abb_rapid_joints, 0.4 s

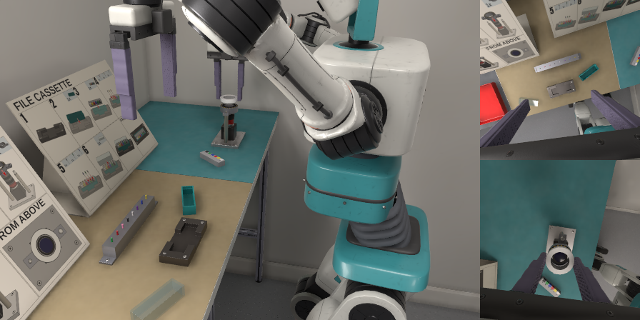R joints 100 53 -83 98 -82 104 -52, 463 -275 1015, 0 0 -100, -99 -16 0, 57. L joints -29 135 56 96 131 -101 42, 399 268 1169, 0 0 -100, 0 -100 0, 128. Torso joints 339. Base. Camera 0 879 1404, 31 -84 -44, -94 -35 2
T_ROB_R: MoveAbsJ [99.8,52.6,-83.1,98.3,-81.7,103.5,-52.0], vmax, fine, tool0;
T_ROB_R: g_MoveTo 56.7;
T_ROB_L: MoveAbsJ [-28.7,134.7,56.0,95.7,130.5,-100.7,41.6], vmax, fine, tool0;
T_ROB_L: g_MoveTo 128.0;
Set_torso [338.6];
Set_base [0.0,0.0,0.0];

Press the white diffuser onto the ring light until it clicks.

T_ROB_R: MoveAbsJ [98.1,53.1,-83.6,99.2,-82.9,101.8,-51.9], vmax, fine, tool0;
T_ROB_R: g_MoveTo 46.9;
Set_base [0.1,0.0,0.0];
